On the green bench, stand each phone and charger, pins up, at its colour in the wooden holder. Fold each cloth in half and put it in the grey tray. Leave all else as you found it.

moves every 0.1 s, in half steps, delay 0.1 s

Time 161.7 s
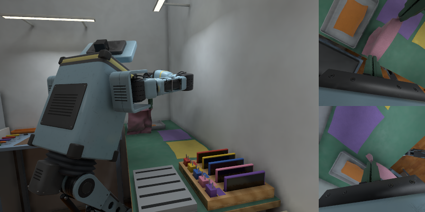C507 R483546557500600500455500411002e537500502 L446545554527595515548500412002e374507596

R509544460 L509542460e536518494
R509544460 L509542460e536522492
R511542461 L509542460
R511544461 L510544458
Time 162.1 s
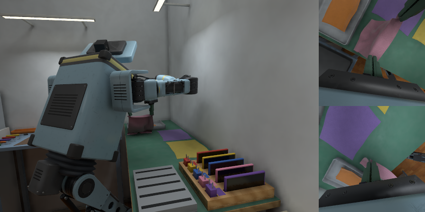C507 R485555549500600500455500411002e541505496 L448554546527595515548500412002e382511595

R509544460e517516471 L510544458
R509542460 L509544460
R508542462 L508542462
R509544460 L509542460
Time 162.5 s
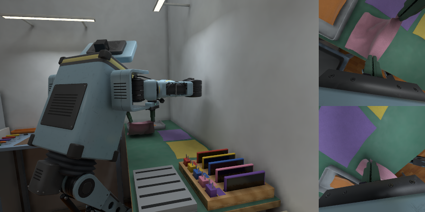C507 R487564540500600500455500411002e545509490 L450564537527595515548500412002e391517591

R510542463 L510540463
R510536467 L508538466
R507532470 L506534472
R505530474 L505530474
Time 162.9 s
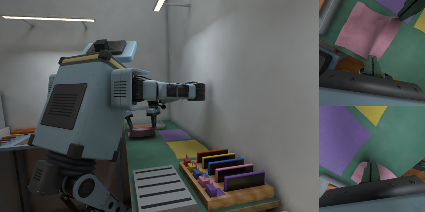C507 R489573533500600500455500411002e548514483 L452571530527595515548500412002e398524587

R506530476 L507528475
R508528477 L506528476e519514487
R506526476 L506528476
R505526478 L505526478
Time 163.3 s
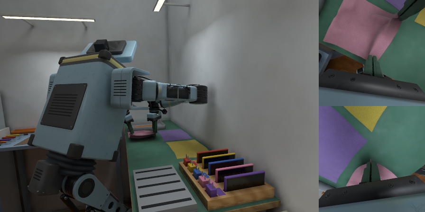C507 R490580527500600500455500411002e550517479 L453579524527595515548500412002e402528584

R505528478 L504528476
R505526478 L505526478
R505524478 L505524478
R504522482 L504520482
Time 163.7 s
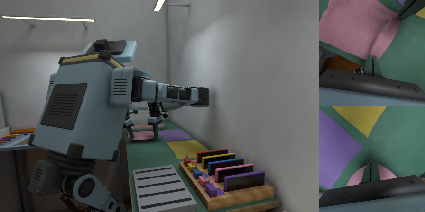C507 R491585522500600500455500411002e551520474 L455585519527595515548500412002e406533580

R504516486 L502516486
R504512486e502498490 L503514488
R504512486 L504512486
R503510488 L503510488
